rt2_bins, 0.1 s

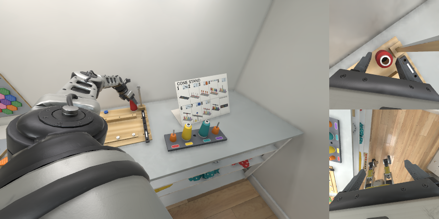R 374 -152 391, 0 0 -100, 0 -100 0, 110. L 360 751 90, 39 12 -91, 29 -96 0, 68. Base. Head 49 38. Camera 96 66 553, 51 60 -62, 76 -65 0

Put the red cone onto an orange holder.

0 128 128 128 128 128 128 0 128 128 128 128 128 128 167 128 128 128 128 128
